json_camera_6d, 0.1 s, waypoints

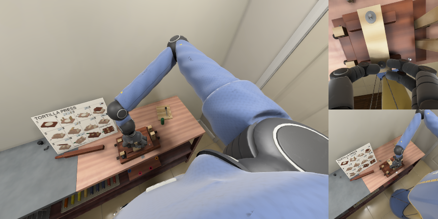R -187 247 746, 0 64 76, 99 -13 11, 13, tips 0 -19 154, 15 17 156, -15 17 156. Base. Head -30 49. Camera 1708, 0 -66 -75
{"arm": {"position": [-0.187, 0.247, 0.746], "rotation": [-0.172, -0.753, 0.635, 0.985, -0.130, 0.112], "gripper": 0.013, "thumb": [0.000, -0.019, 0.154], "index": [0.015, 0.017, 0.156], "middle": [-0.015, 0.017, 0.156]}, "base": [0.000, 0.000, 0.000], "head": [-0.520, 0.850]}

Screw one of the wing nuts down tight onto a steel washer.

{"arm": {"position": [-0.187, 0.240, 0.740], "rotation": [-0.173, -0.755, 0.632, 0.985, -0.126, 0.118], "gripper": 0.028, "thumb": [0.000, -0.027, 0.159], "index": [0.015, 0.025, 0.160], "middle": [-0.015, 0.026, 0.160]}, "base": [0.000, 0.000, 0.000], "head": [-0.512, 0.852]}
